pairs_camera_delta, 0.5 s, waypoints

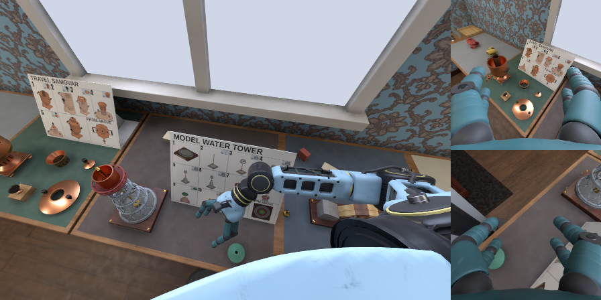R -43 230 540, -60 72 33, -55 -68 48, 78, tips 19 -47 131, 19 47 131, -19 47 131, -19 -47 131. L -605 -13 272, -43 -44 78, 88 -38 27, 112, tips 19 66 131, 19 -66 131, -19 -66 131, -19 66 131. Base. Head -18 54. Camera 722, 0 -59 -81

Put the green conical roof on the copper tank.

R: position x=+82 y=+90 z=+33 rotation rx=-0.4 ry=+0.5 rz=+0.4 grip=-1 thumb thumb_x=+0 thumb_y=+0 thumb_z=+0 index index_x=+0 index_y=+0 index_z=+0 middle middle_x=+0 middle_y=+0 middle_z=+0 ring ring_x=+0 ring_y=+0 ring_z=+0 | L: position x=+0 y=+0 z=+0 rotation rx=+0.0 ry=-0.1 rz=+0.0 index index_x=+0 index_y=+0 index_z=+0 middle middle_x=+0 middle_y=+0 middle_z=+0 ring ring_x=+0 ring_y=+0 ring_z=+0 | base forward=+0 left=+0 turn_left=+0.0 | head pan=+0.0 tilt=-0.1
